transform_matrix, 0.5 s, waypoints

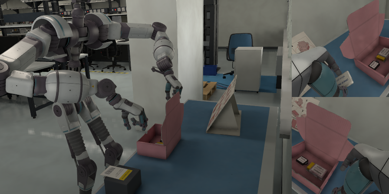R 553 -213 178, -5 20 -98, 97 26 0, 34, tips 21 20 153, 21 96 154, 9 54 93. L 547 208 174, -6 -20 -98, -97 26 0, 20, tips 22 -32 154, 22 -88 155, 9 -56 79. Base. Camera 1245 -1212 714, -51 81 -30, 86 51 -6
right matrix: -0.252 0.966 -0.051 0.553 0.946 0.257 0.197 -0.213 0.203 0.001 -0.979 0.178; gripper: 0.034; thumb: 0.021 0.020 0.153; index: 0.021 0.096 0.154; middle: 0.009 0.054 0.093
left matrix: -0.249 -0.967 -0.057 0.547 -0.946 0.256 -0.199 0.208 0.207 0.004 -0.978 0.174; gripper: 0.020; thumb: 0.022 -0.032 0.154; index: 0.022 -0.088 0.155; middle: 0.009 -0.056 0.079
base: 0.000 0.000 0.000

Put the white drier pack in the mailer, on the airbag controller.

right matrix: -0.252 0.967 -0.051 0.553 0.946 0.257 0.196 -0.212 0.202 0.001 -0.979 0.178
left matrix: -0.249 -0.967 -0.057 0.547 -0.946 0.255 -0.200 0.209 0.208 0.004 -0.978 0.173; gripper: 0.005; thumb: 0.023 -0.044 0.151; index: 0.024 -0.076 0.153
base: -0.003 -0.064 0.045
